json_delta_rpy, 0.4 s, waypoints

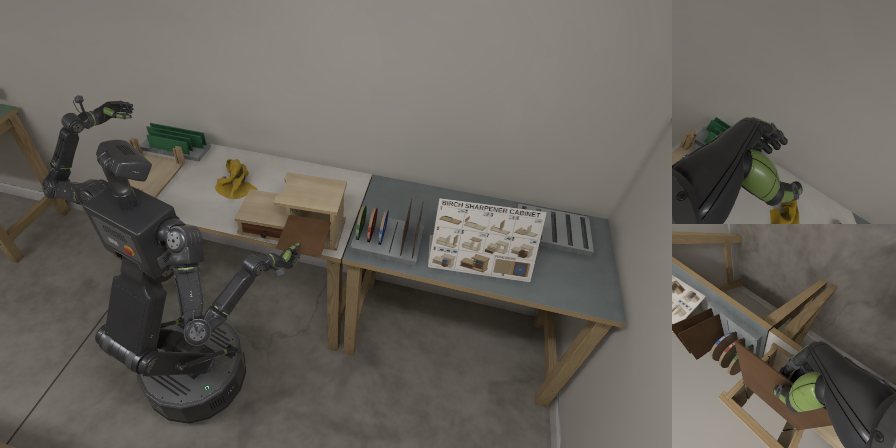R 345 -478 172, 99 -5 15, 14 -23 -96, 0, tips 16 40 124, 21 54 125, 2 50 125, -12 47 119, -27 48 109. L 398 408 460, 67 -69 -26, -72 -70 -2, 60, tips 15 -10 124, 21 -85 126, 4 -84 126, -13 -85 122, -28 -87 109. Base. Camera -617 -1210 1528, 60 35 -71, 52 -86 1

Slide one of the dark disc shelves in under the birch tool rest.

{"right": {"position": {"x": 28.1, "y": 9.8, "z": -1.2}, "rotation": {"roll": 0.2, "pitch": -0.5, "yaw": -0.5}, "thumb": {"thumb_x": -1.0, "thumb_y": 31.0, "thumb_z": -16.0}, "index": {"index_x": -0.8, "index_y": -15.8, "index_z": -6.9}, "middle": {"middle_x": 3.0, "middle_y": -13.0, "middle_z": -7.0}, "ring": {"ring_x": 0.4, "ring_y": -2.3, "ring_z": -1.1}, "little": {"little_x": -0.2, "little_y": 0.1, "little_z": 0.0}}, "left": {"position": {"x": -0.2, "y": -0.1, "z": 0.1}, "thumb": {"thumb_x": 0.1, "thumb_y": 0.3, "thumb_z": 0.0}, "middle": {"middle_x": 0.1, "middle_y": -0.7, "middle_z": 0.0}, "ring": {"ring_x": 0.0, "ring_y": -0.1, "ring_z": 0.0}, "little": {"little_x": -0.1, "little_y": 0.1, "little_z": 0.0}}, "base": {"forward": -0.1, "left": -0.2, "turn_left": 0.0}}
